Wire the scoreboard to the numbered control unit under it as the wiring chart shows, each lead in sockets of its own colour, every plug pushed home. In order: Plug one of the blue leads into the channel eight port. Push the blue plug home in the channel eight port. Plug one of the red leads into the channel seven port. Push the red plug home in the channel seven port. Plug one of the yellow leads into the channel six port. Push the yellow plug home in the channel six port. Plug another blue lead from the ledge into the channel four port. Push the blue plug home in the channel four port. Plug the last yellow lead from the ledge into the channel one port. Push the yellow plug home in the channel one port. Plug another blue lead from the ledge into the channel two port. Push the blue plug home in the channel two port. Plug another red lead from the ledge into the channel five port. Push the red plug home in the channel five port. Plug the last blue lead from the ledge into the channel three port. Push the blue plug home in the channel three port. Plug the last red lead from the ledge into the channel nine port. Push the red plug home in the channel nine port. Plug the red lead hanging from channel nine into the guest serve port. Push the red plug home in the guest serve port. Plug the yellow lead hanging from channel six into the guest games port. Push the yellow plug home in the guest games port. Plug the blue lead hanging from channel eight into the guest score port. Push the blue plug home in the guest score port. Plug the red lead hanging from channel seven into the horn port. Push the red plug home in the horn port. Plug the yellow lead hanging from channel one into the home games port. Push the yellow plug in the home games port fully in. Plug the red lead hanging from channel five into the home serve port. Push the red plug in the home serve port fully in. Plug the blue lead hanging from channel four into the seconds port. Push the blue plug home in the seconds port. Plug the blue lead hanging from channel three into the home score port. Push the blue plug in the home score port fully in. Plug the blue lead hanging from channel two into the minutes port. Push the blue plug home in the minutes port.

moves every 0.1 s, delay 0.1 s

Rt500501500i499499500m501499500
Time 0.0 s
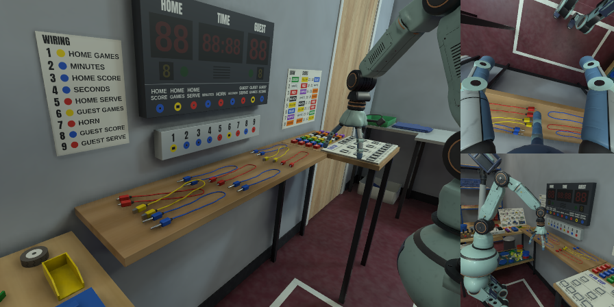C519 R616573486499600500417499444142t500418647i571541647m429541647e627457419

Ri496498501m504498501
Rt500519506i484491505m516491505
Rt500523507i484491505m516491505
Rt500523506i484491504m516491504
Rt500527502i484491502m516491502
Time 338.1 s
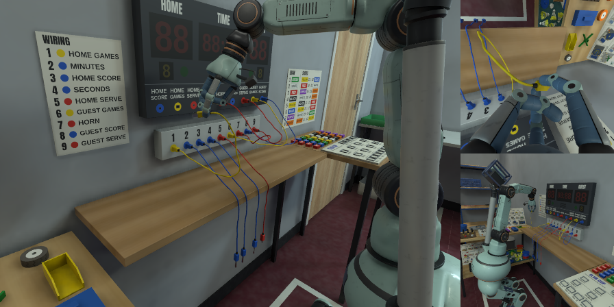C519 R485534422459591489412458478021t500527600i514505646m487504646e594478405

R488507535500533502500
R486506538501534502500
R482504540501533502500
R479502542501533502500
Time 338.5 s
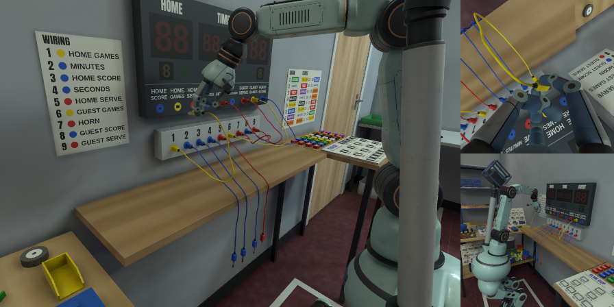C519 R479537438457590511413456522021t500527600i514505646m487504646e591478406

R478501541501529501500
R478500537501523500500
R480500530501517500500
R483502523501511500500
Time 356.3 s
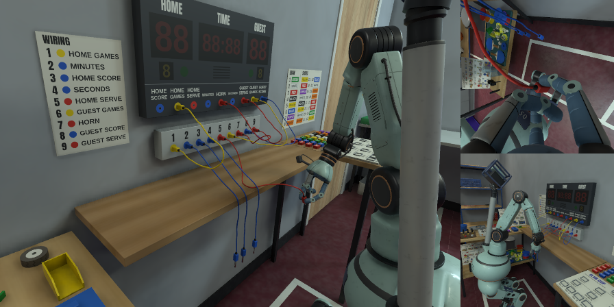C519 R572612462454585474573553543022t500528600i513504646m487505646e594487436

R480436508516488477500
R474437507517487478500
R472437507518486479500
R471438507520486480500
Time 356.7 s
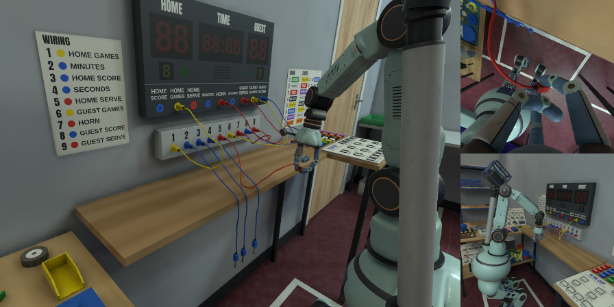C519 R565585465488599491574515565021t500528600i513504646m487505646e595477403

R471437507521486480500
R472439507522487482500
R472441506522486484500
R471445504521483486500
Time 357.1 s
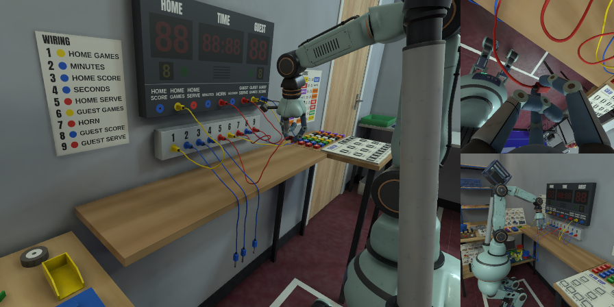C519 R553558469515596523557472577022t500528600i513504646m487505646e603476396

R470453502518481489500
R468461498513477493500
R466469495507473496500
R463477492502469498500
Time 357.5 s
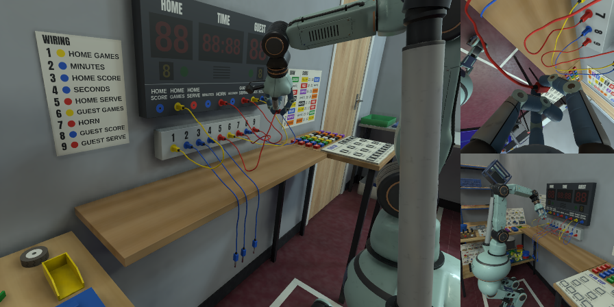C519 R539538470516585550526447581021t500528600i513504646m487505646e606476399

R462483491498467500500
R460485490496466500500
R459488492496466499500
R455493495496468499500
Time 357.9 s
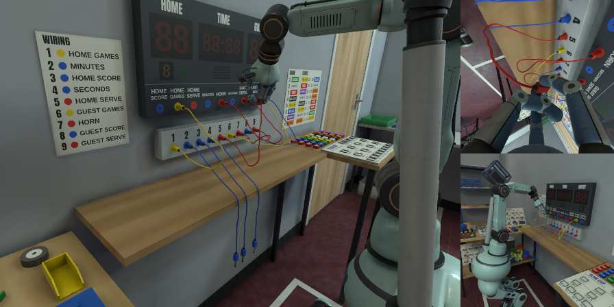C519 R522530466492586550485449585022t500528600i513504646m487505646e607476400

R451498499496469499500
R447506505497473500500
R445512509498476500500
R445516513499479500500
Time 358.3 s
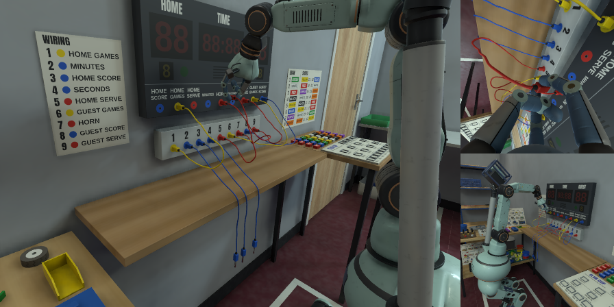C519 R500530466474589539450454573022t500528600i513504646m487505646e597477404

R450517515499484500500
R460516514499489500500
R471513512500492500500
R483508509500496501500
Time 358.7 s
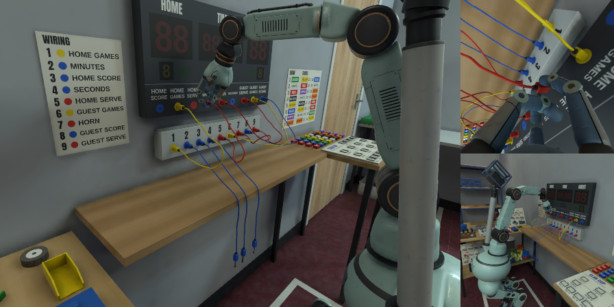C519 R481536472468589531435455561021t500528600i513504646m487505646e580482412

R492505506
R497502503
hold
hold
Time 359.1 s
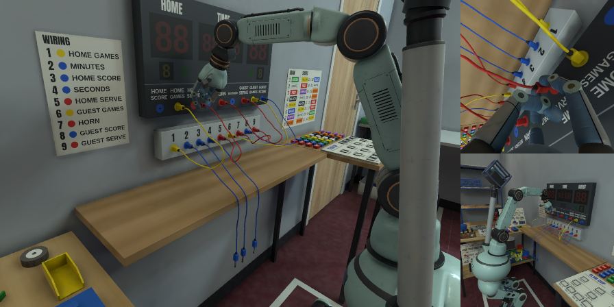C519 R477538474466589531434455560022t500528600i513504646m487505646e575485415

hold
R498503502504499505500
R495506504508499509500
R496504503506499507500
R497501502
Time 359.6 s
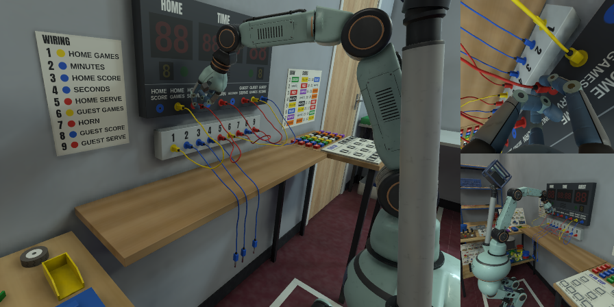C519 R476539475460585535437447556021t500528600i513504646m487505646e578483413

R497500503
R496500504
R496500503
R497500502
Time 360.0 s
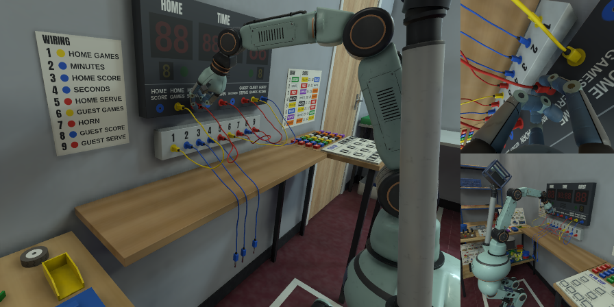C519 R474539477458583537438445555021t500528600i513504646m487504646e577483413

R498500502
hold
hold
hold
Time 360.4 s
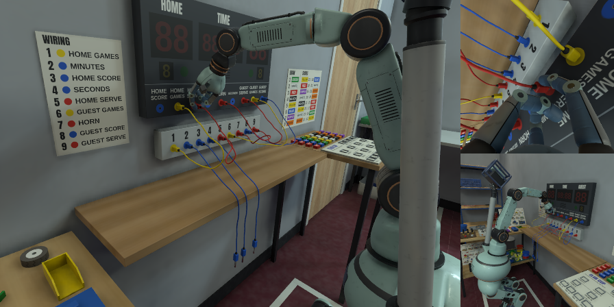C519 R474539477458583537438445555021t500528600i513503646m487503646e577484414

hold
hold
hold
hold
hold
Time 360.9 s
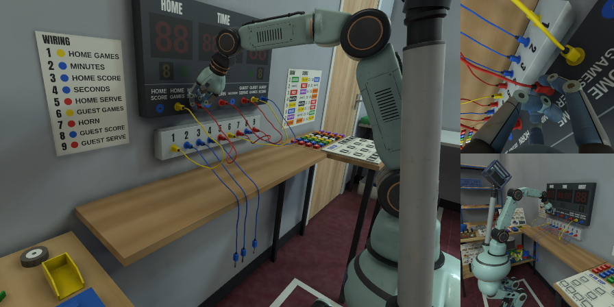C519 R474539477458583537438445555021t500528600i513503646m487503646e577484414

hold
R497499503
R495498505
R495499504
R497500503
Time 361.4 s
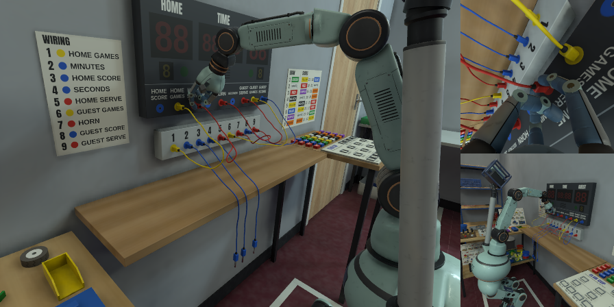C519 R473539478458583537438445555021t500528600i513502645m487502645e576484414

hold
hold
Rt500499498i506504499m494504499
Rt500499499
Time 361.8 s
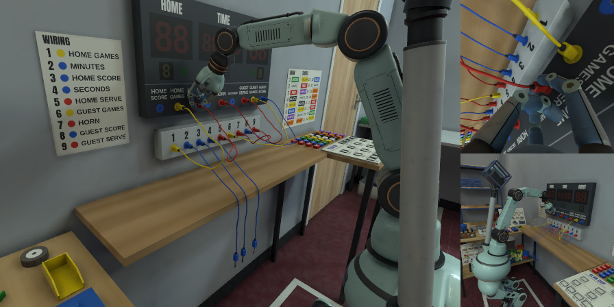C519 R473538478458583537438445555020t500528600i513501645m487501645e575485415

Ri506504499m494504499
Ri507505500m493505500
Rt500500501i507508502m493508502
Ri504507503m495507503
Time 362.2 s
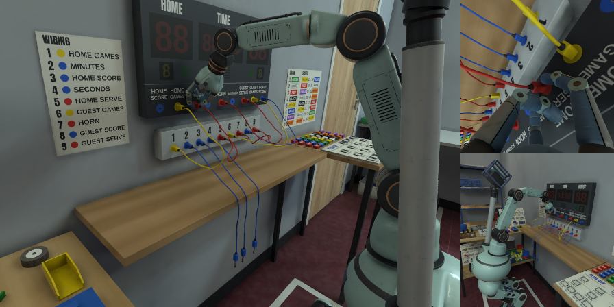C519 R472539479458583537438444555029t500527599i520505644m481505643e575485415

Rt500501502i501505502m498505502
Rt500501502
Rt500501502
Ri500501500
Rm501501501
hold
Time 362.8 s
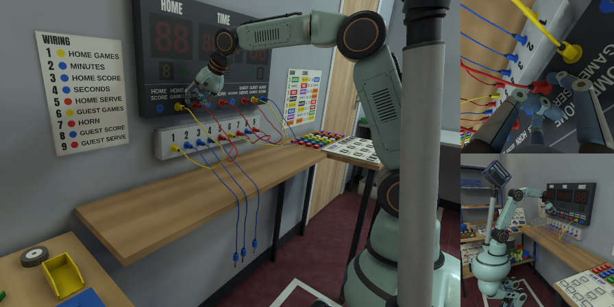C519 R472539479458583537438444555039t500529602i523513646m477512646e575485415

hold
R502499498500500499500m501502500
R504499496499500498500
R507499493497501497500m500501500
R510498491496501496500m499500500
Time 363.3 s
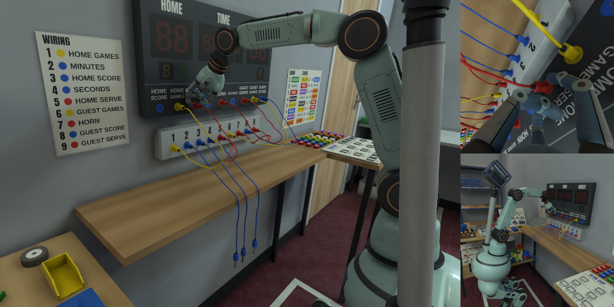C519 R474538477460584536437446556039t500529602i523513646m478514647e575484415

R509498492497501496500m499499500
R506499495
R503499497499500499500
hold
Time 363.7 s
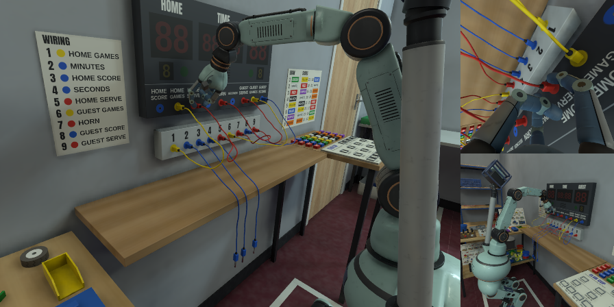C519 R477538474464587533435451558039t500529602i523513646m477513647e577484414

hold
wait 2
Ri493496501m508495500
Ri493497501m506496501
Ri493497501m507496501
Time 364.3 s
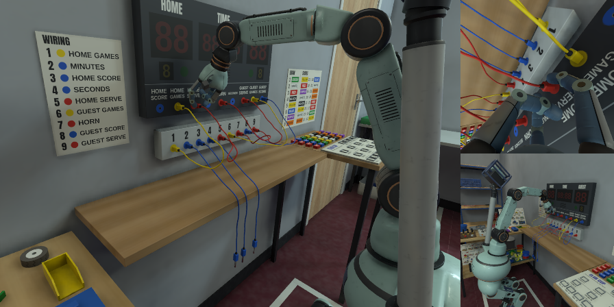C519 R477538474464587533435451559037t500529602i522513647m478512647e577484414

Ri493496501m507496500
Ri493495500m508496499
Ri491495498m509495498
Ri491495497m508496498
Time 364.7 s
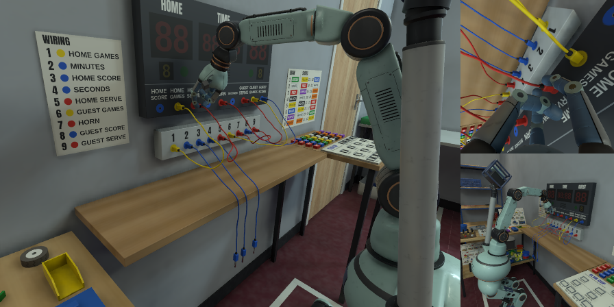C519 R477538474464587533435451559024t500529602i514508648m487507647e577484414

Ri493496497m508496497
Ri491495496m510495496
Ri489495495m511495495
Rt500499498i488496495m513495494
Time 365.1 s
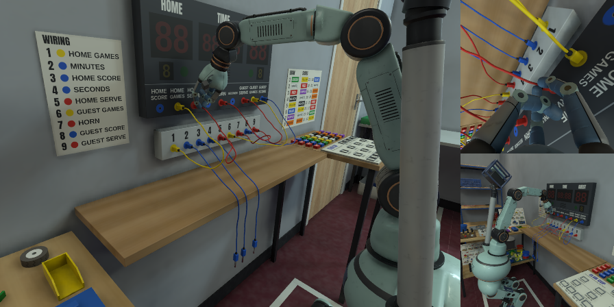C519 R477538474464587533435451559015t500529603i509504647m492504647e577484414

Rt500499497i486496493m514495492
Ri485497492m515496492
R500500500i484497491m514498492
R496500504
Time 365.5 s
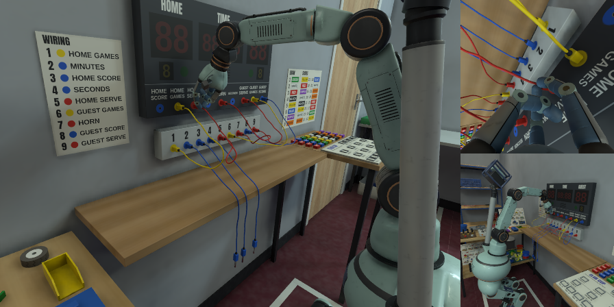C519 R477538474464587533435451559013t500528600i508503647m493503647e577484414

R492500508
R489500511
R488500512t500501502i496507500m504507500
R490501510t500501503i497512502m503512501
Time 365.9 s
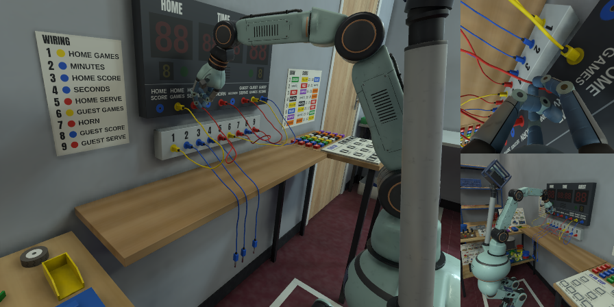C519 R475537476464588532435452559014t500528600i507495644m493495644e574485415

Rt500500502i499513503m501513503
R494503506t500499498i502515504m499514504
Ri503516505m498515505
Ri504516506m497515506
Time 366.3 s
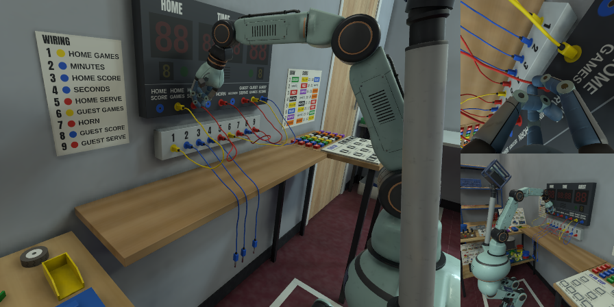C519 R474537477464588532435452559016t500528601i508494643m492495643e572486416

hold
Ri507504500m491505502
Rt500500501m493504500
hold
Rt500501502i504508500m496508500
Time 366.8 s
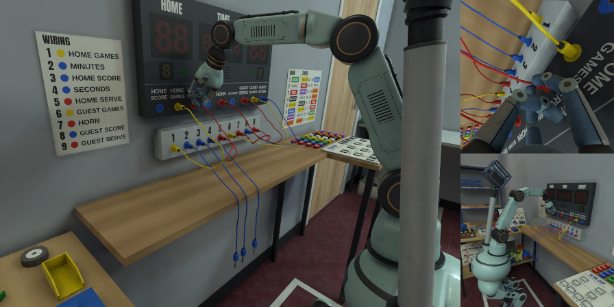C519 R473537478464588532435452559021t500527600i511491640m487495643e572487417

Rt500501502i501513501m495507500
Ri502514502m491506501
Rt500500498i506516506m488505503
Rt500499497i508517508
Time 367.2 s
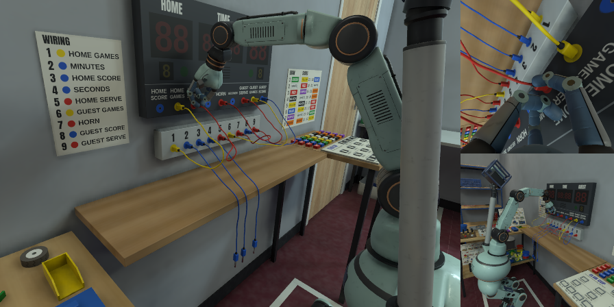C519 R473538478464588532435452559025t500528602i512493637m480503644e572487417

Rt500499498i508517508
Ri509516506
Ri510507503m500504501
Rt500500501i505502502m502506501
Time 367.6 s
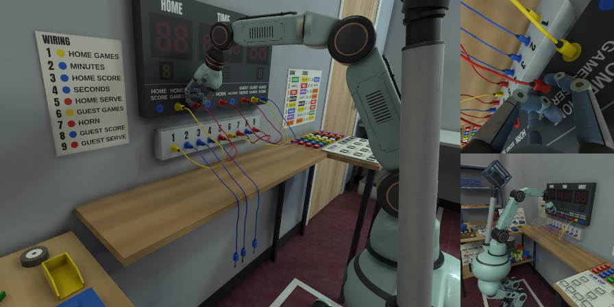C519 R472537479464587533435451559037t500527599i522513646m474505645e571487417

Ri502498500
R500500499t500501502i499498500
R503500496t500501502i498499499m501502500
R507500493i498500500
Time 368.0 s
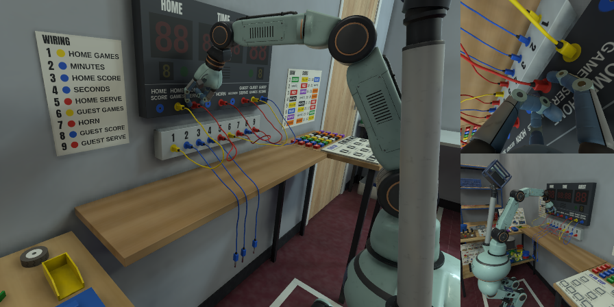C519 R473537478464587533435451559039t500528601i525512647m476511646e571487417

R509500491i498501500m501502500
R509500491
R506500495499500499500i499501500
hold
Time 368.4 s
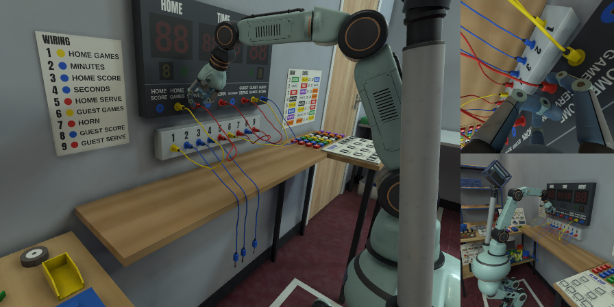C519 R476537475464587533435451558038t500529602i523513646m477513646e576484414

hold
hold
Ri493496501m507496501
hold
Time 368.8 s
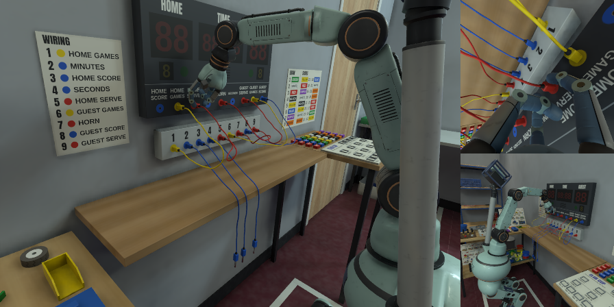C519 R476538475465588532435452559038t500529602i523513646m477513646e576484414

hold
Ri493496500m507496500
Ri492495499m508496499
Ri491495498m509495498
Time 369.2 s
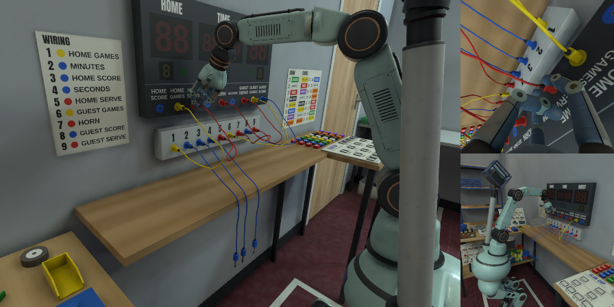C519 R476538475465588532435452559025t500529602i515508648m485508648e576484414

Ri492496498m508496498
hold
Ri493497497m508495497
Ri490496496m510494496
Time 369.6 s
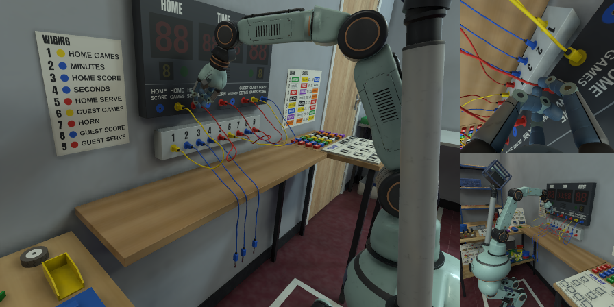C519 R476537475465588532435452559017t500529602i509505647m491505647e575484414

Rt500499498i488495494m511494495
Rt500499497i487495493m513494493
Ri485496492m515495492
Ri484497491m515496491
hold
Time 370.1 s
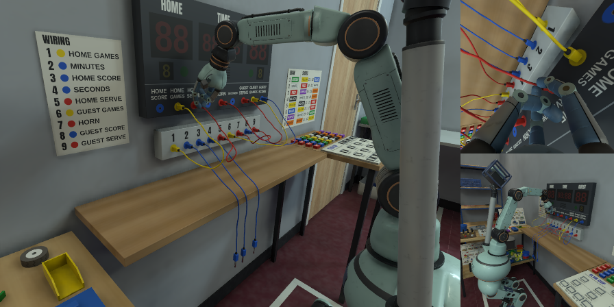C519 R476537475465588532435452559014t500528599i508503647m492503647e575484414

R499500500
R496500503
R492500507
R489500510t500501503i497503499m504502499
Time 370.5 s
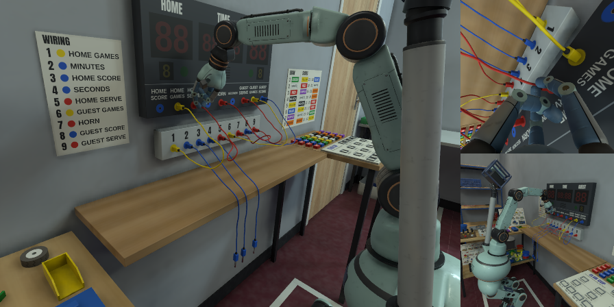C519 R475537476465588532435452559013t500528599i507500645m491500646e575485415

R488500512t500501502i496508500m507507499
R490501510t500500499i497512501
R492502507i499513504m505511502
Ri501514505m502512504
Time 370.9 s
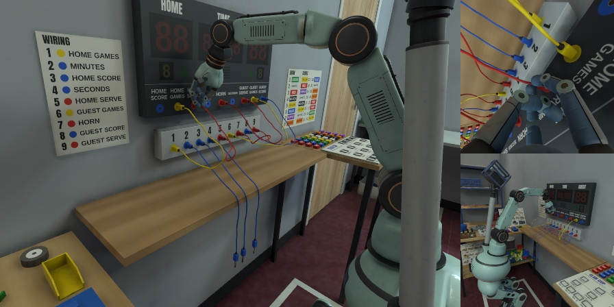C519 R474537478465588532434453559018t500528600i509493642m492492643e571487417

Ri500514505m500513505
hold
Rt500500501i509505502m492505502
Rt500500502i506504500m494504500
Ri506505500m494505500
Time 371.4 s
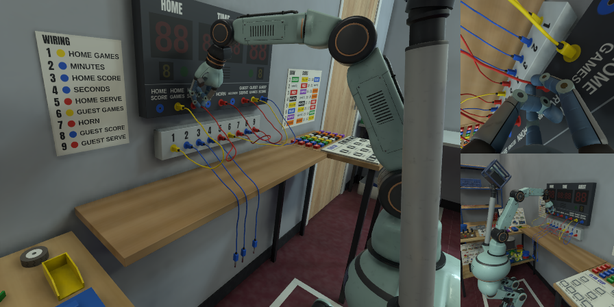C519 R473537478465588532434453559020t500528599i509491642m491491643e571487417

Rt500500502i504509500m496509500
Ri502511500m498514502
Rt500500498i503510500m496515505
Ri508509502m492517508
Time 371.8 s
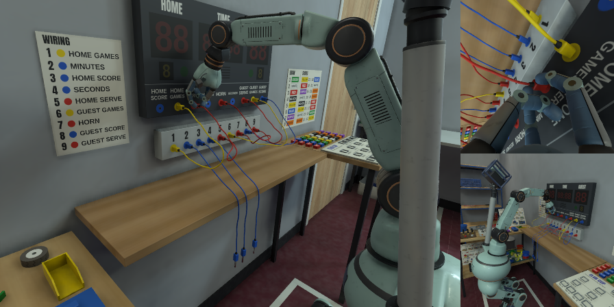C519 R472537479465588532435453559024t500528602i516498641m487489638e570488418

Ri514506504m489514506
Ri510504504m487509505
Ri503504503m493505502
Rt500500501i498504502m496504501
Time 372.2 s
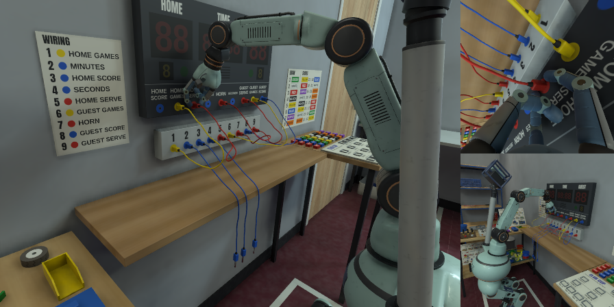C519 R472537479465588532435452559037t500528599i527507645m477509646e570488418

Rt500500502i497502501m499504500
Ri497501500m500504499
Rt500500502i496502500m502504499
R501497500i496502499m503503499
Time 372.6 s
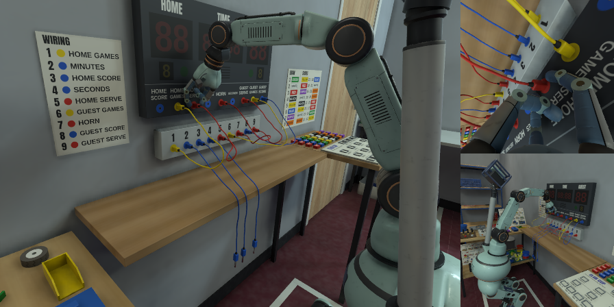C519 R472537479465588532435452559038t500528601i525510647m475510646e570488417

R503493498501500499500m503503500
R509491492501499495500i499501499m502502501
R517492484502498491500i502500500m500499501
R527494477504497485500i502501501m499499501
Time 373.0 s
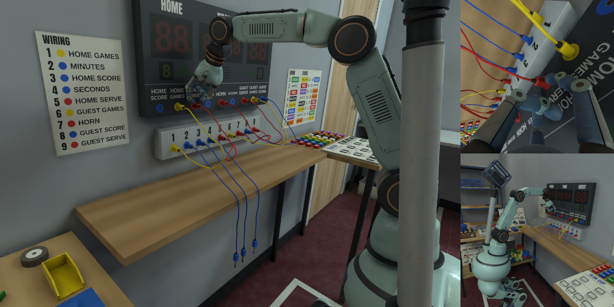C519 R475535477469589533432455558036t500528602i521511646m478513646e571487417

R535498471505496480500
R538504467506495476500m500501500
R541510465507493473500i500501500
R541515467508491471500
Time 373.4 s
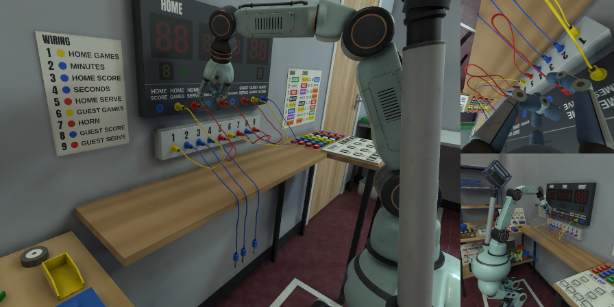C519 R490535464493592539417473549038t500528602i523512647m477513647e576484411

R539519470508490471500
R535523473508488472500
R534528476508486471500
R530532480508485472500
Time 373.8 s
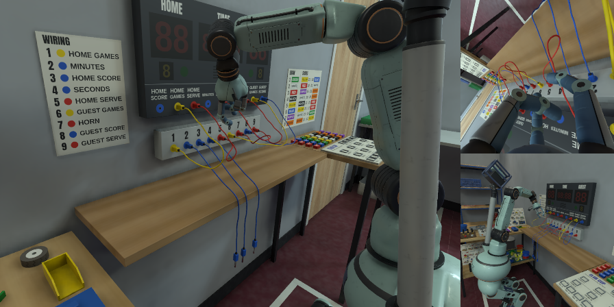C519 R507543451522583551405505532038t500528602i523513646m477513647e579482407

R528536483508484473500
R525539486508483475500
R523542488507481475500
R521544490506480476500
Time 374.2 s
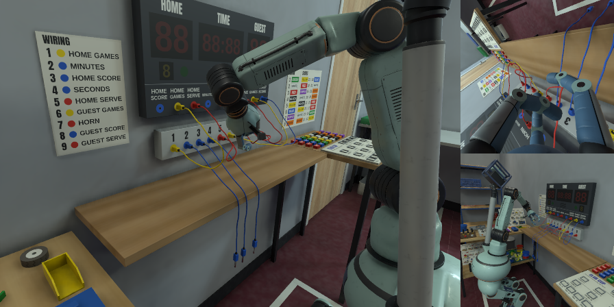C519 R520559445536564568409540510038t500528602i523513646m477513647e577482405

R518547493506479478500
R516550495505478479500
R515552496504477479500
R513555498502476480500
